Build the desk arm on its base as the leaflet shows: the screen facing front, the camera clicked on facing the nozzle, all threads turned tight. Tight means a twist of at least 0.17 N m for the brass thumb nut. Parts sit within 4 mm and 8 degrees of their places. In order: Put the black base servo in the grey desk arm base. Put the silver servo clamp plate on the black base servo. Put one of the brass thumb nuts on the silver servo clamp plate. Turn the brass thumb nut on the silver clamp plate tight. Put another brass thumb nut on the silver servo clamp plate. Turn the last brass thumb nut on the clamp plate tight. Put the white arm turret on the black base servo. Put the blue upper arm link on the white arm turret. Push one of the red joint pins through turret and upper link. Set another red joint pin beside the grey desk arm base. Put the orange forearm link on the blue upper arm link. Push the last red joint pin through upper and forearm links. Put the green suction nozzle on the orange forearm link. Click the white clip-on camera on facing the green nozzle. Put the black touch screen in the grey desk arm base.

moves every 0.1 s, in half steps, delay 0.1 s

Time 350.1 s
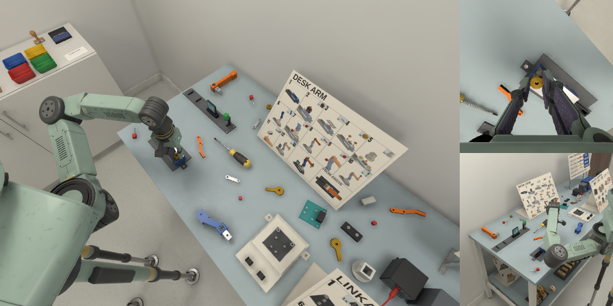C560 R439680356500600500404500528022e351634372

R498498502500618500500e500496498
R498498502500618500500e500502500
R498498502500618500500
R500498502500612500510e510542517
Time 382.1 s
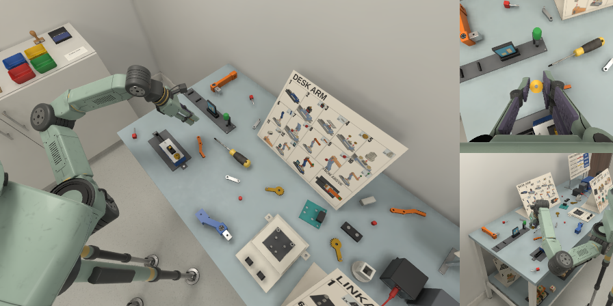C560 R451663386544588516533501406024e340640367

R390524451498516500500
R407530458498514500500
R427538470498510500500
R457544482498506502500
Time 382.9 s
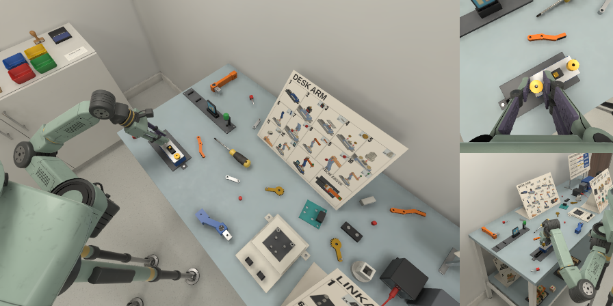C560 R423676374546588510520500402024e317661347

hold
hold
R500504500500502498500
R500510500
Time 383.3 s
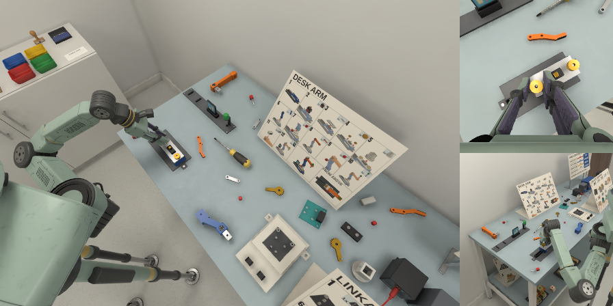C560 R423676374546588510520500402024e317661347

R500512500
R500512500
R500512500
R500512500
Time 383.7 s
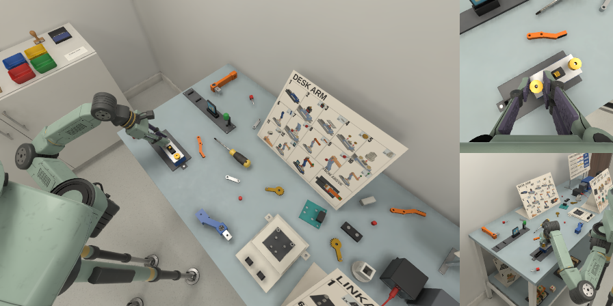C560 R423678374546588509519500402024e316663346

R500512500
R500512500
hold
R500500500
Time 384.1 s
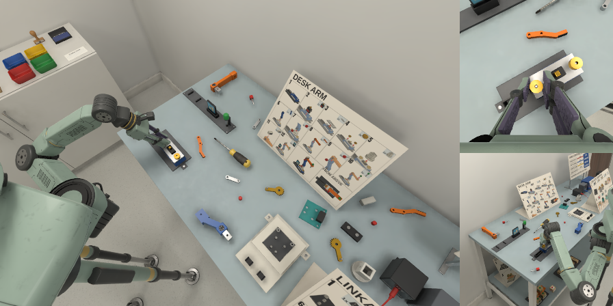C560 R423679373547588509519500402024e316664346

hold
hold
hold
hold
hold
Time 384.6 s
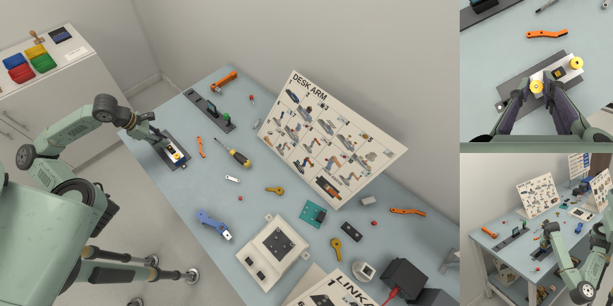C560 R423679373546588509519500402024e316664346

R498498500500500500510
hold
hold
hold
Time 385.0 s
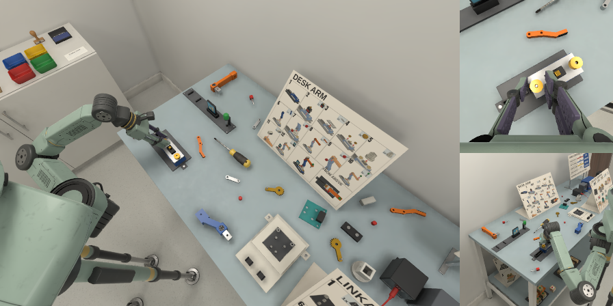C560 R423679373546588509519500402034e316664346

hold
hold
R502480500498494500504
R502462500494486503500
R502464500484468504500
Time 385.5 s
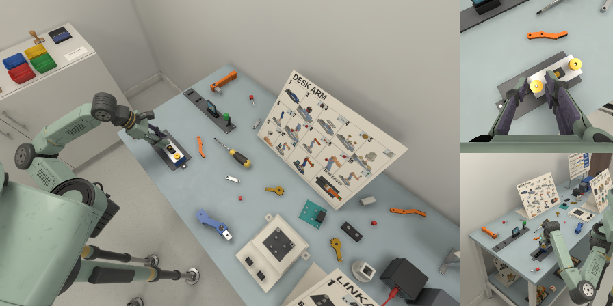C560 R423677374546588509522499402035e316663346

R500480500477450507500
R500492502471438508500
R500496500471434508500
R500500500471434508500
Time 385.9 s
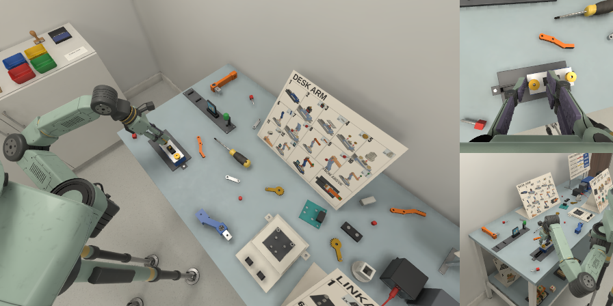C560 R423673374538592509555485418038e318650348

R500498500473434508500
R500498500475432510500
R500498500477432509500
R500498500479430509500
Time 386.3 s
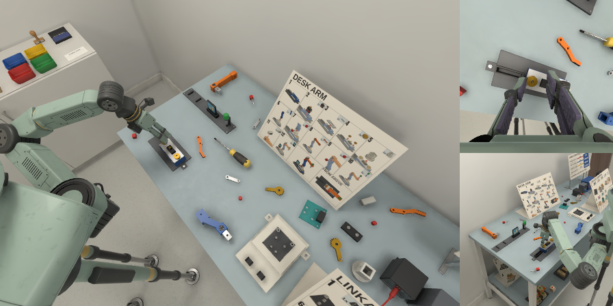C560 R423672374528596508587478456038e320637348

R500498500479430511500
R500498500481430511500e525458507
R500498500483432510500e525484519
R498498500485430510500e524498525
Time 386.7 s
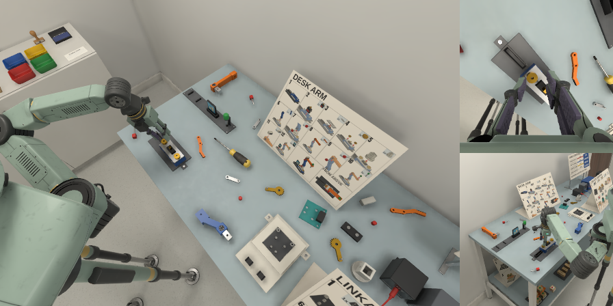C560 R424672374518598505598481506038e325624348

R498498500488428512500e526500529
R500498500489428512500e528494524
R500500500492430513500e529490522
R500500500492432513500e529488520
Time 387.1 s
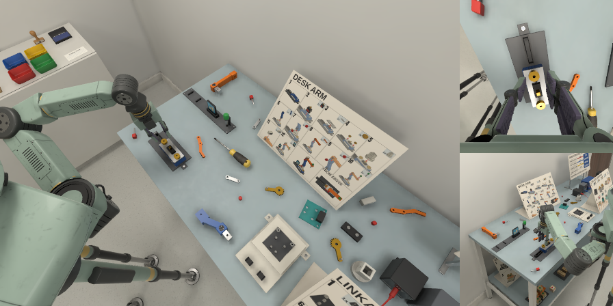C560 R423672374508600503583491555038e330624353

R500502500493438511500
R500514500495454509500
R500526498497476505500
R500524500498490502500
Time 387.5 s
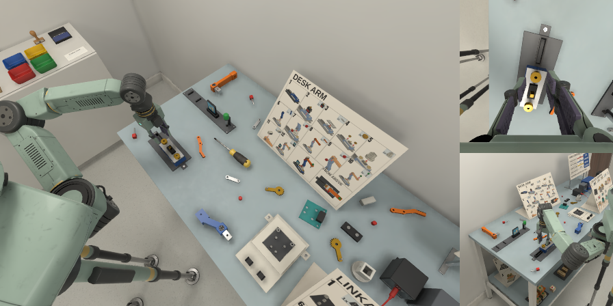C560 R423673374500600500557500582038e335620355

hold
hold
hold
R500508500
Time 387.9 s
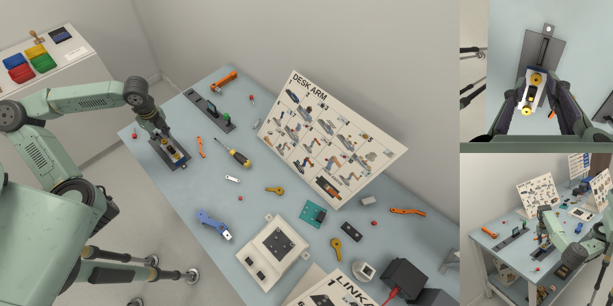C560 R423676374500600500555500583038e335620356

R500518498500500498500
R500522498
R500518498
R500510500
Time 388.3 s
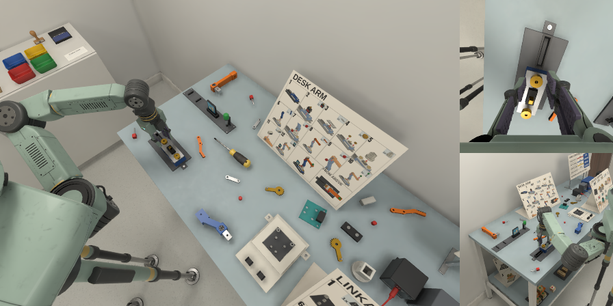C560 R423679373500600500555500583038e334621356

hold
hold
R500500500500500500462
hold
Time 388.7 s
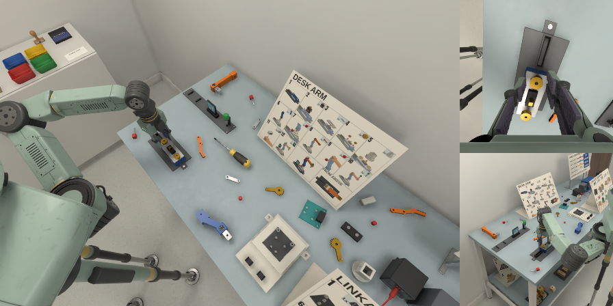C560 R423680373500600500555500583038e334621356

hold
hold
R502500500
hold
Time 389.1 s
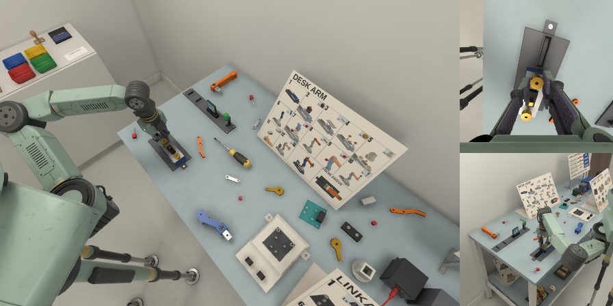C560 R423680373500600500555500583023e334621356

hold
hold
R502500500502546500500e498530514
R502500500502592500500
